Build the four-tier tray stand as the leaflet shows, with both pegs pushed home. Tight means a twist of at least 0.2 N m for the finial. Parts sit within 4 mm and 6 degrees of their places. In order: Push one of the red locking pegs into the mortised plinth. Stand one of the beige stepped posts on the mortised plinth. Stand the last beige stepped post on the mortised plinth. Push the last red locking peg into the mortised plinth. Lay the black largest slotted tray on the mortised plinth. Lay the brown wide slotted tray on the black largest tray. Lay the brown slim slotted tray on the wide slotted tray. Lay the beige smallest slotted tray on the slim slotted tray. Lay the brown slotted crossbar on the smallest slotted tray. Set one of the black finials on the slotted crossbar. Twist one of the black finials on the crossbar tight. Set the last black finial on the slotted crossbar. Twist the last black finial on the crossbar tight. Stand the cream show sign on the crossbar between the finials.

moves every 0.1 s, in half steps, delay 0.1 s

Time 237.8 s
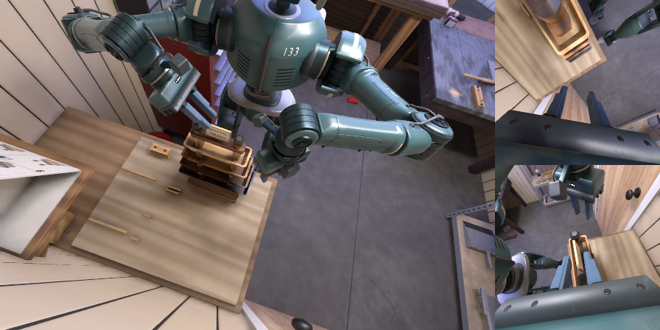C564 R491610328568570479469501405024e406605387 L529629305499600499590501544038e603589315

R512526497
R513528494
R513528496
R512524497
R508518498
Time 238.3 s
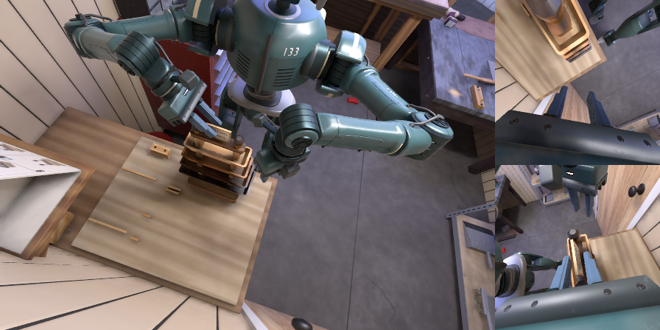C564 R494617327568570479469501405024e407608386 L529629305499600499590501544038e603589315

R506514498
hold
hold
R500500500500500500485
hold
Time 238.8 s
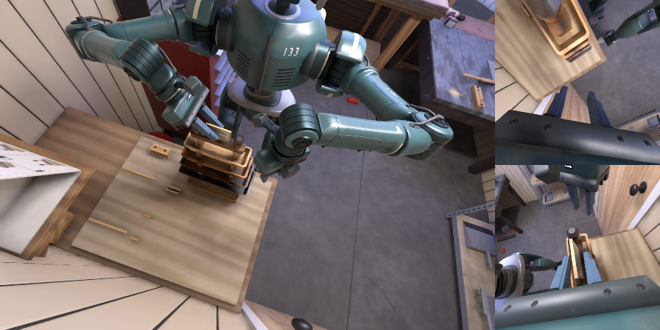C564 R495619327568570479469501405024e407609386 L529629305499600499590501544038e603589315

hold
hold
hold
hold
hold
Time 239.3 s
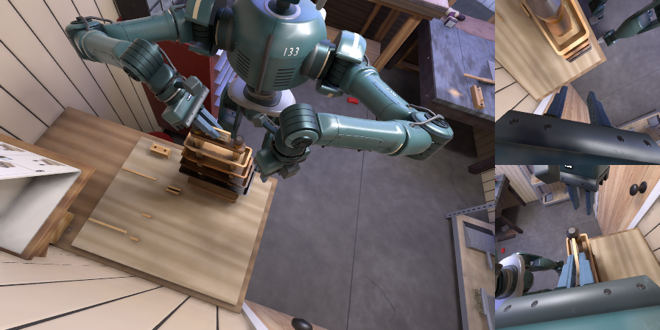C564 R495619327568570479469501405008e407609386 L529629305499600499590501544038e603589315

hold
hold
hold
hold
hold
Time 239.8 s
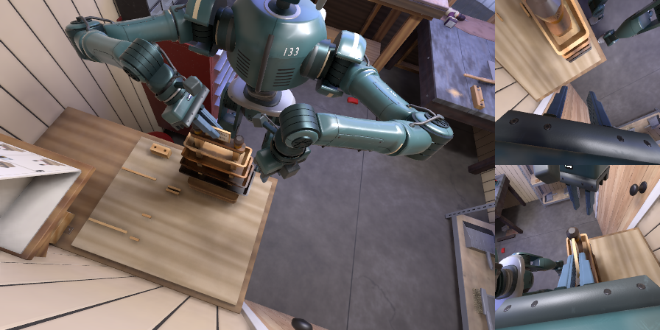C564 R495619327568570479469501405008e407609386 L529629305499600499590501544038e603589315

hold
R500500500500500500514
hold
hold
hold
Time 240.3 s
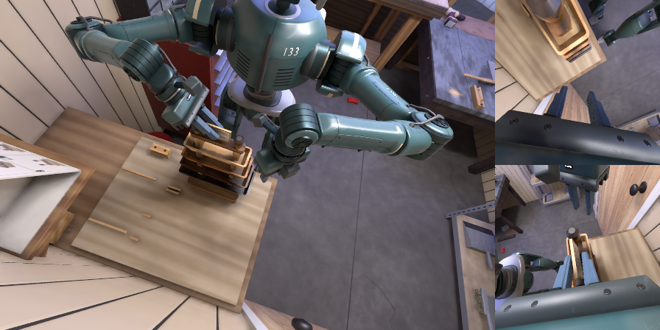C564 R495619327568570479469501405022e407609386 L529629305499600499590501544038e603589315

hold
R498496501
R494490502
R490480503
R487472504
R483468505
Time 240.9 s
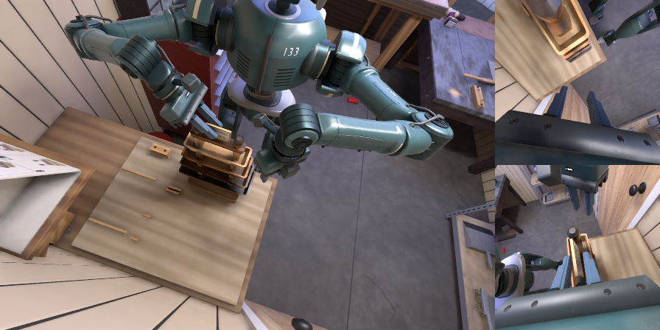C564 R494617327568570479469501405022e407608386 L529629305499600499590501544038e603589315

R478466509
R468462511
R458462512
R451464516
R441462519
